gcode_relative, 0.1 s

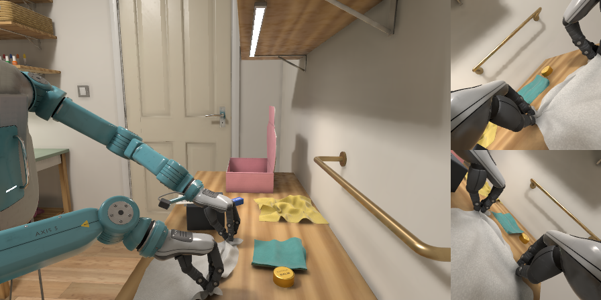R 647 -74 24, 33 7 -94, 92 19 34, 0, tips 16 36 124, 21 49 125, 5 43 123. L 677 109 24, 33 -7 -94, -92 20 -34, 0, tips 15 -38 125, 22 -50 126, 4 -45 124. Base. Camera 704 -546 378, -6 98 -19, 100 6 0

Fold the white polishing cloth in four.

T1 G91 G1 X0.6 Y-0.3 Z-1.7 A-0.9 B2.4 C0.0 S0.0
T2 G91 G1 X-0.3 Y0.2 Z-1.1 A0.8 B2.8 C0.1 S0.0
